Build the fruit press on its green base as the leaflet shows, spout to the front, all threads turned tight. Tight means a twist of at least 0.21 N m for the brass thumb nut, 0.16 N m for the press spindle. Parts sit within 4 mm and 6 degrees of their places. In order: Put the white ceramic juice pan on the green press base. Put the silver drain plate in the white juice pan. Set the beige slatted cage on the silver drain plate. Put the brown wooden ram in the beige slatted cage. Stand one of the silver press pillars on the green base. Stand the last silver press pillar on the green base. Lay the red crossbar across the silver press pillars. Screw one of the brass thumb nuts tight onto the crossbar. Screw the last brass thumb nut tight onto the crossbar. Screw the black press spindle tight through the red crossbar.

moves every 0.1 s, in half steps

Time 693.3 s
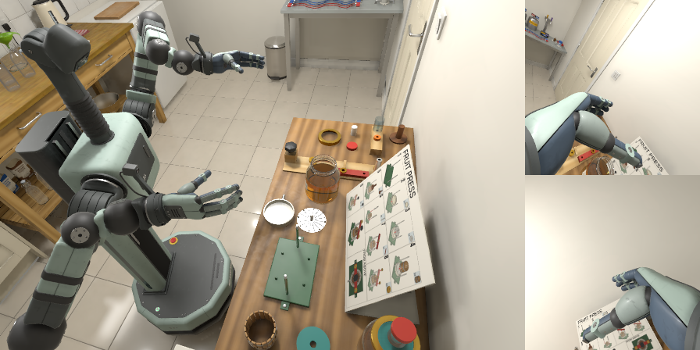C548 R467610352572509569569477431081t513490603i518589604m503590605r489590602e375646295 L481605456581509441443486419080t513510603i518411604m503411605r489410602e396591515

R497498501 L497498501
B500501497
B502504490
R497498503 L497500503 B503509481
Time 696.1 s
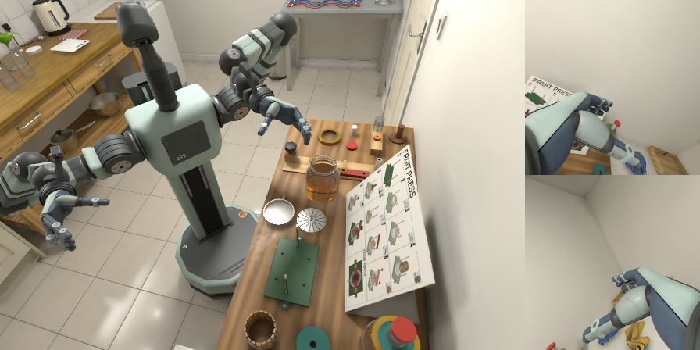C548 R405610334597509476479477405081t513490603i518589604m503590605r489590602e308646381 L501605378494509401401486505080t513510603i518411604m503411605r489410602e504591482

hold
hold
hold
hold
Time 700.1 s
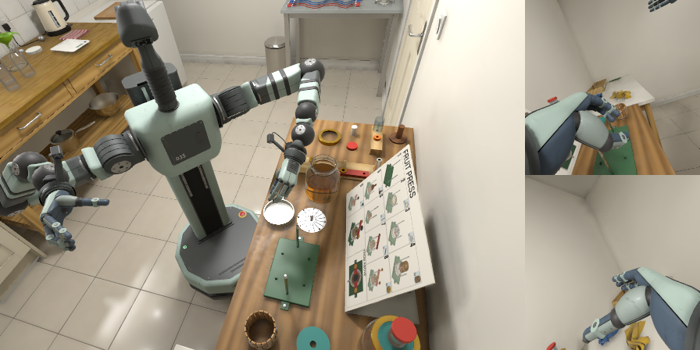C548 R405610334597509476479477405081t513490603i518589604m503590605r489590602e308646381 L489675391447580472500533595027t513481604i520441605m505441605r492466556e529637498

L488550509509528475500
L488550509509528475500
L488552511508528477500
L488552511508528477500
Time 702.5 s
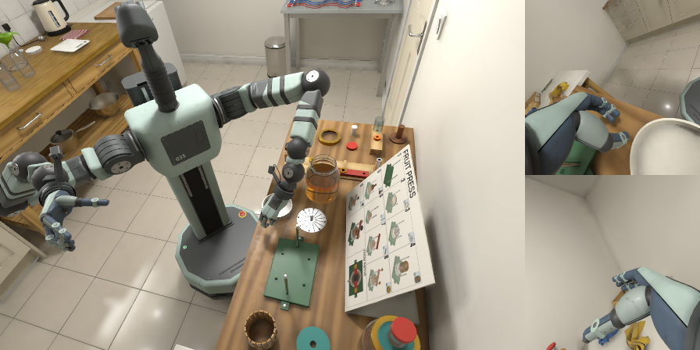C548 R405610334597509476479477405081t513490603i518589604m503590605r489590602e308646381 L483713397490599509565500576027t513481604i520441605m505441605r492466556e529630467

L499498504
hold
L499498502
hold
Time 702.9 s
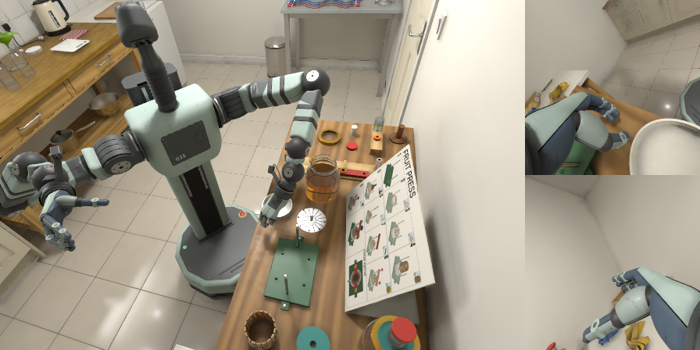C548 R405610334597509476479477405081t513490603i518589604m503590605r489590602e308646381 L483713398490599509565500576027t513481604i520441605m505441605r492466556e529630467

L499498504
L498492512
L497486520
L495480532500502500500
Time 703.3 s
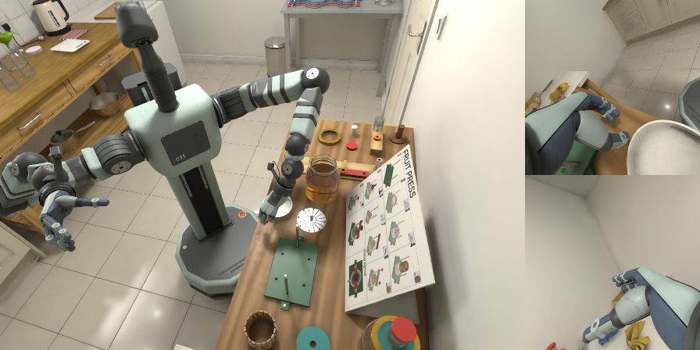C548 R405610334597509476479477405081t513490603i518589604m503590605r489590602e308646381 L483711400490599509565500576027t513481604i520441605m505441605r492466556e529630469

L493480540502502501500
L493494532
L496512518
L499518508
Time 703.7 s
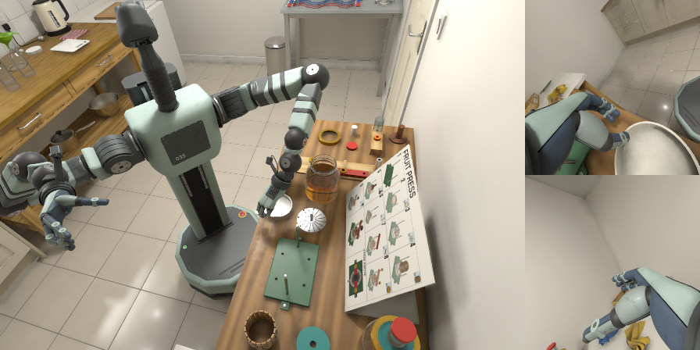C548 R405610334597509476479477405081t513490603i518589604m503590605r489590602e308646381 L482711406490599510565499576027t513481604i520441605m505441605r492466556e529629475

L501512503
L499508502
L499506502
hold
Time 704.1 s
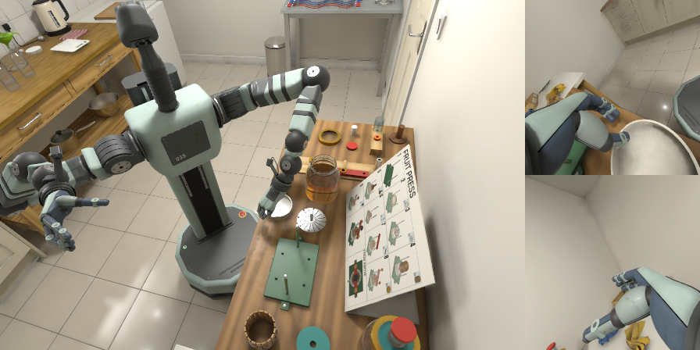C548 R405610334597509476479477405081t513490603i518589604m503590605r489590602e308646381 L482713406490599510565499576027t513481604i520441605m505441605r492466556e530630474

hold
L499500502
hold
hold
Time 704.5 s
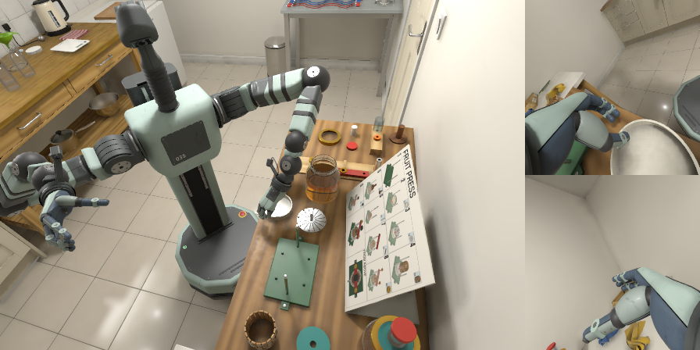C548 R405610334597509476479477405081t513490603i518589604m503590605r489590602e308646381 L482713406490599510565499576027t513481604i520441605m505441605r492466556e530630474

L499500502
L499506502499500502500t500496500i500503500m500503500
L500512500t500495500i500504500m500504500
L502518501i500504500m500504500
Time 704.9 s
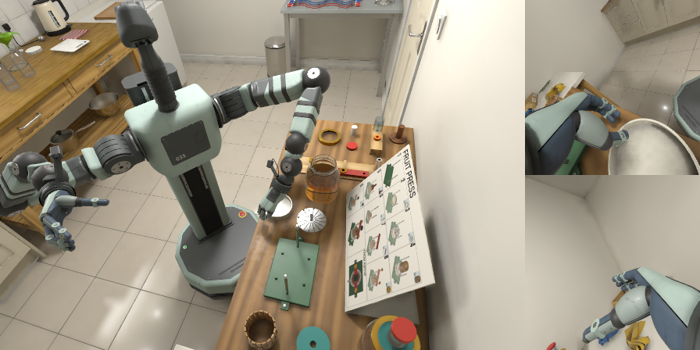C548 R405610334597509476479477405081t513490603i518589604m503590605r489590602e308646381 L482715406489599510565500576021t513477604i520444605m505443605r492466556e530631473

L499522502t500496500i500504500m500504500
L499522504t500497500i500504500m500504500
L499516502t500497500i500504500m500504500
L499508502t500496500i500504500m500504500
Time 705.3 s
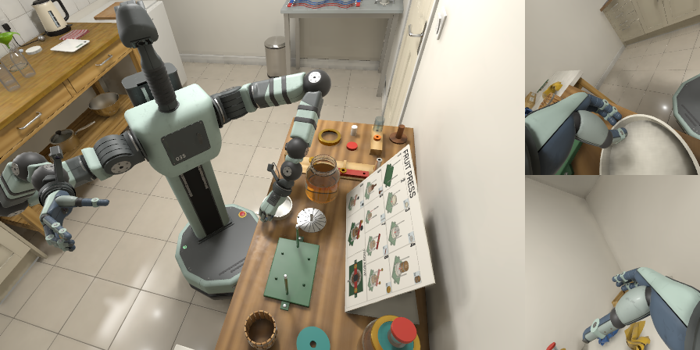C548 R405610334597509476479477405081t513490603i518589604m503590605r489590602e308646381 L482719406489599510565500576013t513474604i520448605m505448605r492466556e530633472

Li500504500m500504500
Lt500496500i500504500m500504500
Lt500496500i500505500m500504500
Lt500496500i500505500m500505500
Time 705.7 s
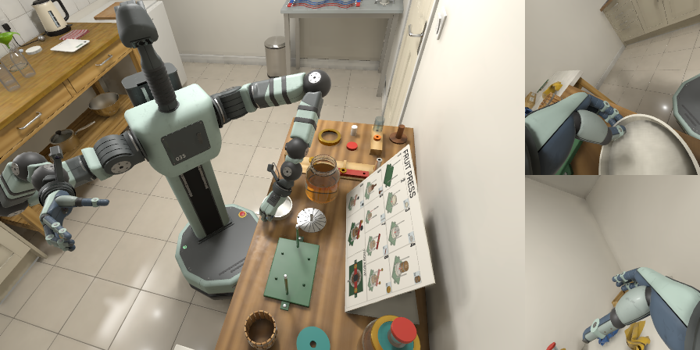C548 R405610334597509476479477405081t513490603i518589604m503590605r489590602e308646381 L482720406489599510565500576003t513469604i520453605m505453605r492466556e530634472

Lt500496500i500505500m500505500
Lt500496500i500504500m500505500
Lt500495499i499503499m500502499
Lt502482492i498508496m499507495r500500498
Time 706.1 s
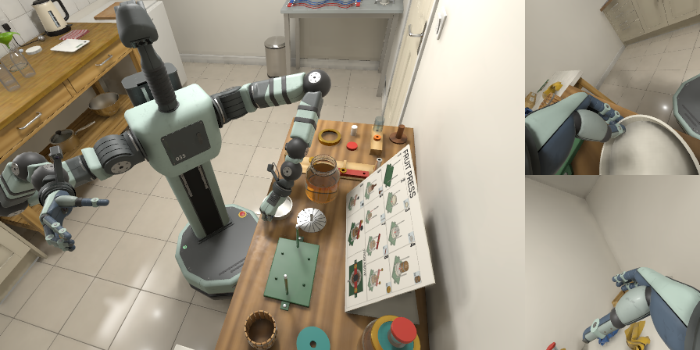C548 R405610334597509476479477405081t513490603i518589604m503590605r489590602e308646381 L482719406489599510565500576000t513468605i520456606m506456605r492466556e530633472

Lt503472485i496513493m499512492
Lt504469482i496515492m499514491r500500497
Li497517492
Li500518491r500500498
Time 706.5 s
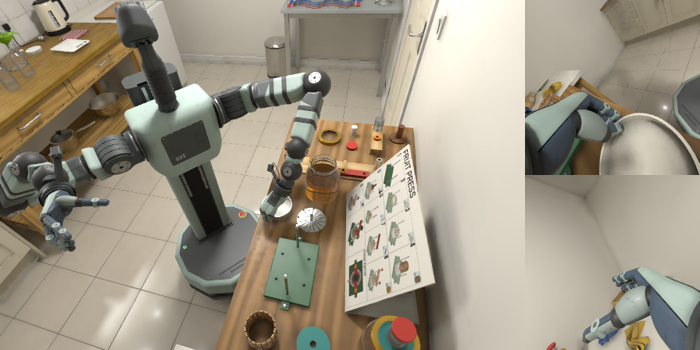C548 R405610334597509476479477405081t513490603i518589604m503590605r489590602e308646381 L482720406489599510565500576000t513465604i520456605m504456604r492466553e530634472

Li496517492r500500498
Li496516492m500514492r500500498
hold
Lr500502498
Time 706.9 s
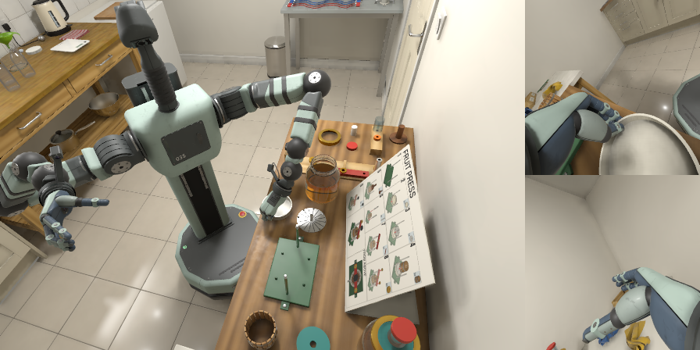C548 R405610334597509476479477405081t513490603i518589604m503590605r489590602e308646381 L482720406489599510565500576000t513465604i519456605m505456605r492466551e530634472

hold
hold
hold
hold
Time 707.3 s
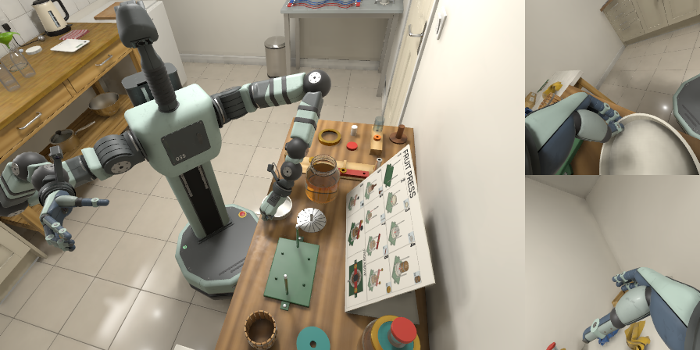C548 R405610334597509476479477405081t513490603i518589604m503590605r489590602e308646381 L482720406489599510565500576000t513465604i519456605m506456605r492468549e530634472

hold
hold
hold
hold
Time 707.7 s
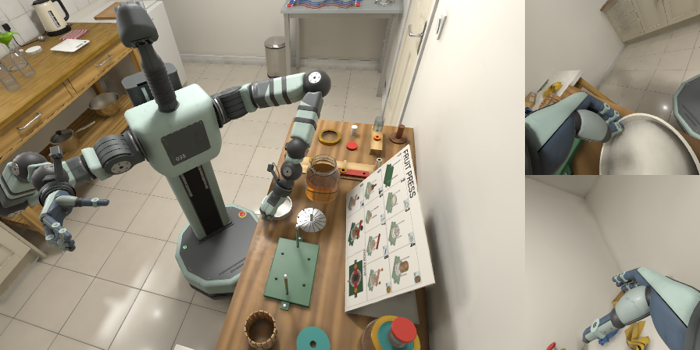C548 R405610334597509476479477405081t513490603i518589604m503590605r489590602e308646381 L482720406489599510565500576000t513465604i519456605m506456605r492468549e530634472

hold
L499486502
L501468503
L502446501500498500500
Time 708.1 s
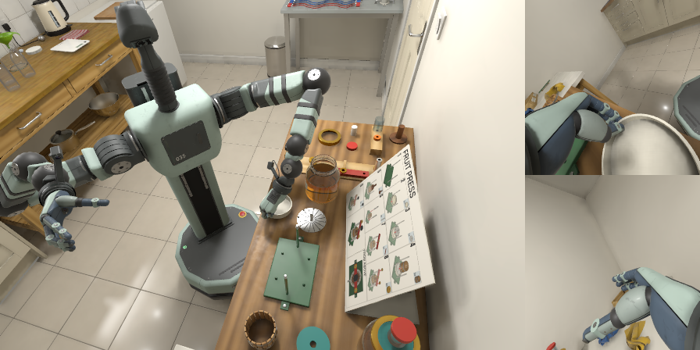C548 R405610334597509476479477405081t513490603i518589604m503590605r489590602e308646381 L482715406489599510565500576000t513466604i519456605m506456605r492468549e530632473

L503426497502494501500
L515412482502484501500e492470523
L528408469503474499500
L535408461504466499500
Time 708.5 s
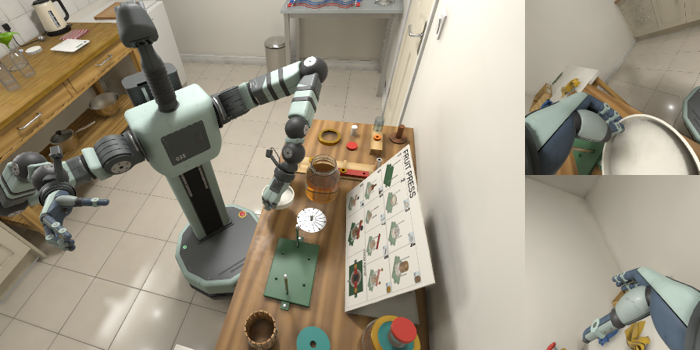C548 R405610334597509476479477405081t513490603i518589604m503590605r489590602e308646381 L486697401487599509553499585000t513466604i519456605m506457605r492468549e528625478

L536408457504464501500
L539410454504462501500
L540416452504462499500
L541426444504462499500
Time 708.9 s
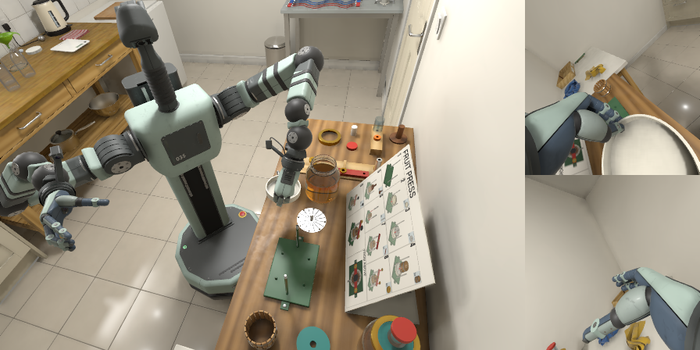C548 R405610334597509476479477405081t513490603i518589604m503590605r489590602e308646381 L495678390484598508527496596000t513466604i519456605m506457605r492468549e524616477

L541438436504462499500
L545458427503462499500
L545474418502464501500
L548488411504462501500e476496416
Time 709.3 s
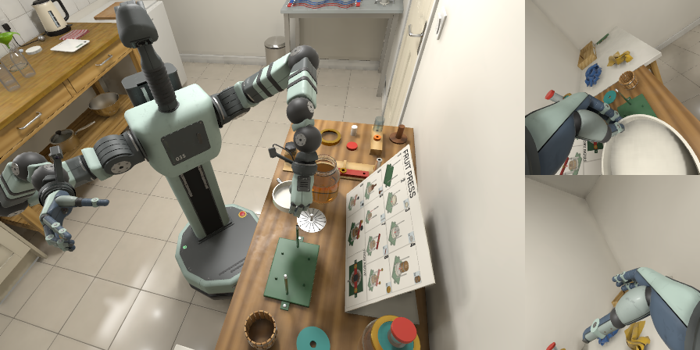C548 R405610334597509476479477405081t513490603i518589604m503590605r489590602e308646381 L505670372482598506499494600000t513466604i519456605m506457605r492468549e519610465

L547496406504462499500
L548500404503462499500
L547500408503464499500
L538512422503464499500
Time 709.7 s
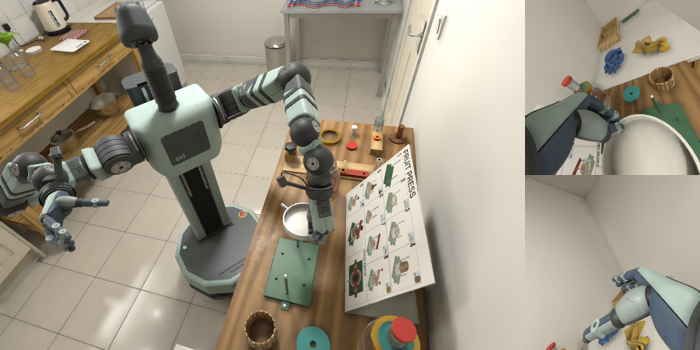C548 R405611333597509476479477405081t513490603i518589604m503590605r489590602e308646381 L515671351480598504471491595000t513466604i519456605m506456605r492468549e511611445

L528526438503462499500
L514548458504460501500
L500568481504462501500
L489584500503462499500
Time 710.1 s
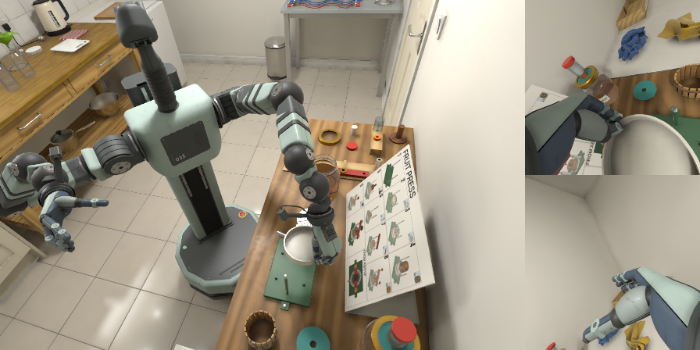C548 R405611333597509476479477405081t513490603i518589604m503590605r489590602e308646381 L516683343479598501445488582000t513466604i519456605m506456605r492468549e505617432

L480592514503464499500
L476594519504466499500
L477588517504470501500e500544477
L483568513502480501500e500540481
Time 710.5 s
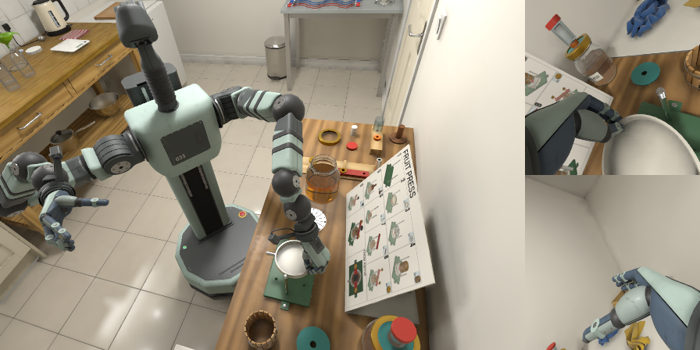C548 R405610333597509476479477405081t513490603i518589604m503590605r489590602e308646381 L511703346480598498427486567000t513466604i519456605m506456605r492468549e505625428

L492548510500488500500
L497530508500494500500
L498518506
L499512504
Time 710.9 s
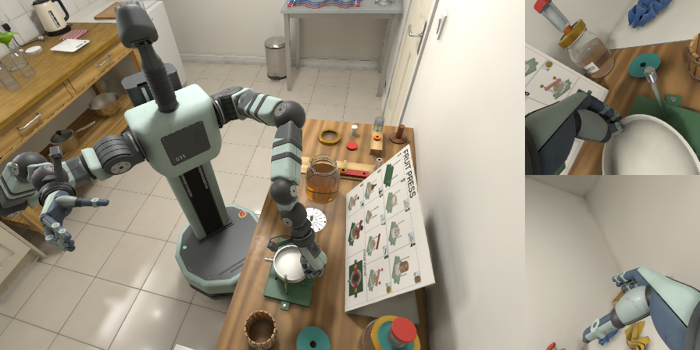C548 R405610334597509476479477405081t513490603i518589604m503590605r489590602e308646381 L511710346480598497424486564000t513466604i519456605m506456605r492468549e505629426

L501508503
hold
L501500503
hold
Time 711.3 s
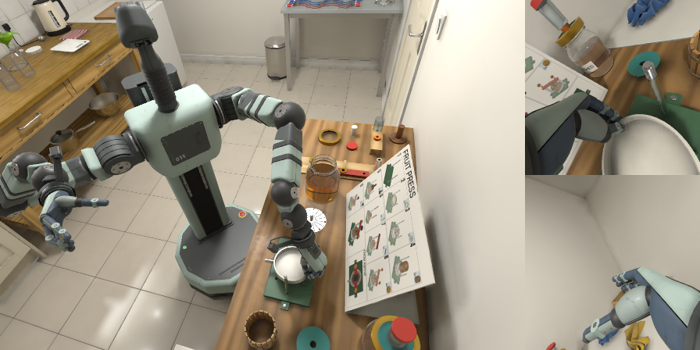C548 R405610333597509476479477405081t513490603i518589604m503590605r489590602e308646381 L511711346480598497424486564000t513466604i519456605m506456605r492468549e505630426

hold
hold
L499498504
L499500504
